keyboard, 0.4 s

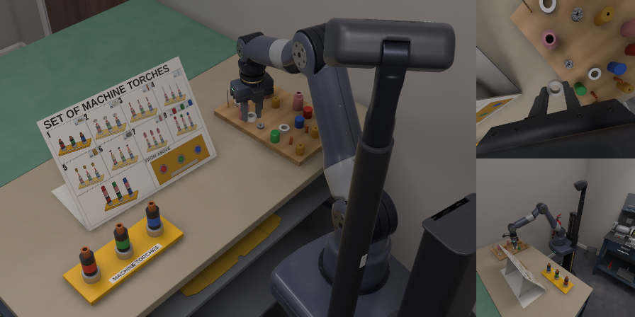R 38 1051 1334, 0 100 2, 91 -1 40, 31. Base. Camera 1147, 0 67 74, 100 0 0

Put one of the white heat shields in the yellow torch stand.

> a55 r21 s76 q8 x31
